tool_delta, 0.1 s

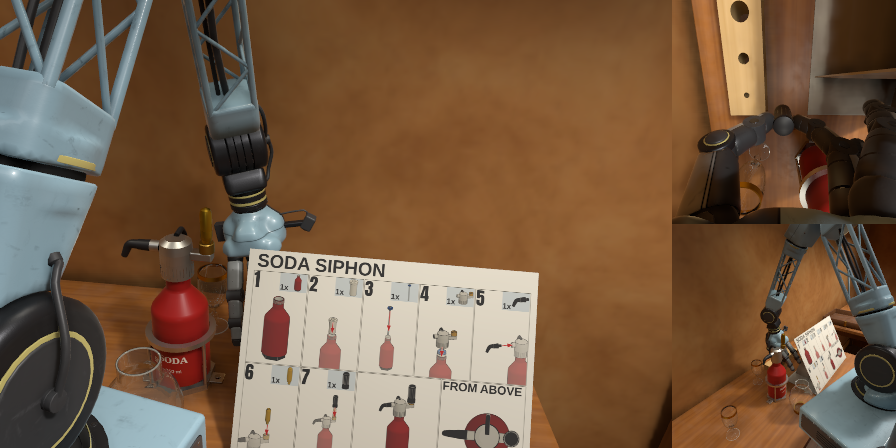R -78 517 773, 20 98 -2, -8 0 -100, 21, tips 0 -24 175, 30 108 169, 0 20 178, -30 108 170. Camera 632, 3 43 90, 100 -7 0

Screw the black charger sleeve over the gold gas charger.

R504464448497499512485t500517494i500492505m500474489r500492505
